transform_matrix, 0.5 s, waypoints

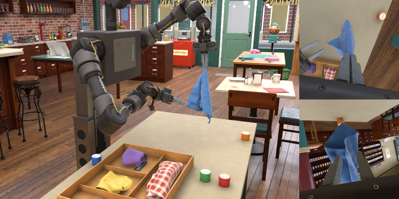R 447 35 236, 67 64 -38, -69 73 0, 30. L 542 117 422, 8 -2 -100, 99 9 8, 2. Base. Camera 1001 -1350 657, -45 85 -26, 88 47 0
right matrix: -0.275 -0.686 0.674 0.447 -0.258 0.728 0.635 0.035 -0.926 0.000 -0.377 0.236; gripper: 0.030
left matrix: -0.090 0.993 0.082 0.542 0.996 0.092 -0.017 0.117 -0.024 0.080 -0.996 0.422; gripper: 0.002
base: 0.000 0.000 0.000

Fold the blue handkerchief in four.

right matrix: -0.275 -0.686 0.674 0.455 -0.258 0.727 0.636 0.040 -0.926 0.000 -0.377 0.232
left matrix: -0.089 0.993 0.082 0.542 0.996 0.091 -0.017 0.116 -0.024 0.081 -0.996 0.422; gripper: 0.000
